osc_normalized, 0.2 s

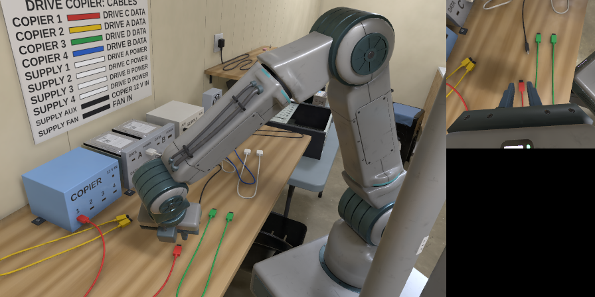R 243 377 61, 40 -27 -88, -55 -83 0, 26. Base. Camera -248 565 548, 76 -45 -47, -48 -88 6

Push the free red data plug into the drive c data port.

[-0.014, 0.002, -0.113, 0.013, 0.004, -0.016, 0.53, 0.000, 0.000, 0.000]
